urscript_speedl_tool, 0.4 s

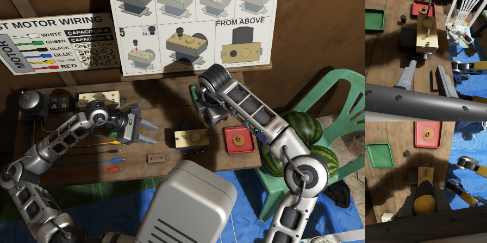R 80 844 397, 2 100 1, 38 0 -92, 29. L -97 972 393, 73 68 -5, -8 0 -100, 40. Base. Camera 1860, 0 91 41, 100 0 0

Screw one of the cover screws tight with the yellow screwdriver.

speedl(in_tool([0.003, 0.002, 0.000, 0.04, -0.01, -2.22]), a=5) # right
rq_move(211) # right
speedl(in_tool([0.000, 0.000, 0.000, 0.00, 0.00, 0.00]), a=5) # left
rq_move(163) # left
set_base([0.000, 0.000, 0.000])
